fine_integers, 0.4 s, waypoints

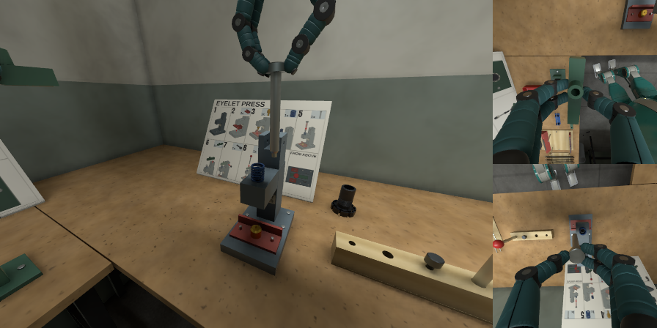R 436 24 322, -1 -2 -100, 26 97 -2, 15, tips 0 -16 145, 12 17 146, -12 17 146. L 339 330 313, -1 1 -100, -31 -95 -1, 14, tips 0 16 145, 12 -15 146, -12 -15 146. Base. Head 11 23. Camera 194 18 283, 90 17 -39, 19 -98 0
43613,2395,32176,-4054,-31121,274,1550,0,-1564,14496,1152,1673,14637,-1151,1719,14617,33869,33041,31305,-30918,4993,237,1395,0,1626,14462,1151,-1470,14616,-1152,-1490,14648,0,0,0,1911,4010

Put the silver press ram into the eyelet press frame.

43965,4619,32329,-4047,-31158,214,89,0,806,13356,1151,-138,13926,-1152,-70,13901,33840,32992,31410,-30924,4995,234,0,0,-533,13387,1151,519,13721,-1151,401,13847,0,-21,-2,1907,4008
